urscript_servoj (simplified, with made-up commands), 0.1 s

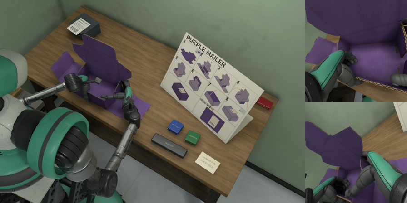R joints 0 12 -7 83 101 -40 -5, 480 -70 876, 11 99 -11, 99 -12 -10, 96, tips 15 -20 118, 21 113 120, 4 114 121, -13 115 117, -28 112 96. L joints 17 10 -45 97 -12 -89 75, 433 41 821, -5 -9 -99, -87 -49 9, 56, tips 15 -11 124, 21 -82 126, 4 -82 125, -12 -82 122, -28 -85 109. Torso joints 347. Base. Camera -241 -602 2103, 50 22 -84, 41 -91 0
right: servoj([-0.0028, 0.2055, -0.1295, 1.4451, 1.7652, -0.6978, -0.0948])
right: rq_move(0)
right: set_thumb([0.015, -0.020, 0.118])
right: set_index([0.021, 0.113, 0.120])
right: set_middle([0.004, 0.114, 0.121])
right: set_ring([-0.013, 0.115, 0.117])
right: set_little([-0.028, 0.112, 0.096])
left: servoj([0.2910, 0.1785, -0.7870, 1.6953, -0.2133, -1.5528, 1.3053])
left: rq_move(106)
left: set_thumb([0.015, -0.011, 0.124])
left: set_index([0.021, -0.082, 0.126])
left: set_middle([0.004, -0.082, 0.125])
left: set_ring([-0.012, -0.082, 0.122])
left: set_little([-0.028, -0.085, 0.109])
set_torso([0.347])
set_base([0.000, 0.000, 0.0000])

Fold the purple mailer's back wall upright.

right: servoj([0.0134, 0.1705, -0.1111, 1.3559, 1.9200, -0.7494, -0.3935])
right: set_index([0.022, 0.111, 0.121])
right: set_middle([0.004, 0.115, 0.121])
left: servoj([0.2874, 0.1769, -0.7780, 1.6755, -0.1903, -1.5359, 1.3025])
left: rq_move(146)
left: set_thumb([0.016, -0.016, 0.124])
left: set_middle([0.004, -0.081, 0.127])
left: set_ring([-0.012, -0.083, 0.122])
set_base([0.000, 0.000, 0.0002])
